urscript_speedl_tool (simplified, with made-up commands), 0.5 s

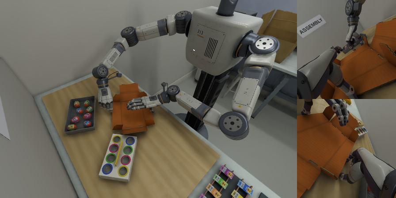R -222 661 570, 0 100 -1, 29 -1 -96, 27, tips 15 17 124, 14 76 125, 6 43 75, -10 40 66, -22 39 60. L -40 637 534, -50 86 -10, 84 51 17, 96, tips 14 37 105, 21 -129 107, 4 -130 108, -13 -131 104, -31 -125 83. Base. Camera 688, 1 71 70, 100 -2 0

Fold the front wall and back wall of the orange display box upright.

right: speedl(in_tool([0.014, 0.002, -0.007, 0.00, 0.00, 0.00]), a=5)
right: rq_move(181)
right: set_thumb([0.000, 0.000, 0.000])
right: set_index([0.001, 0.004, -0.001])
right: set_middle([0.000, 0.000, 0.000])
right: set_ring([0.000, 0.000, 0.000])
right: set_little([0.000, 0.000, 0.000])
left: speedl(in_tool([0.000, -0.012, 0.000, 0.00, 0.00, 0.00]), a=5)
left: rq_move(0)
left: set_thumb([0.004, -0.001, 0.001])
left: set_index([0.000, 0.000, 0.000])
left: set_middle([0.000, 0.000, 0.000])
left: set_ring([0.000, 0.000, 0.000])
left: set_little([0.000, 0.000, 0.000])
set_base([0.000, 0.000, 0.000])
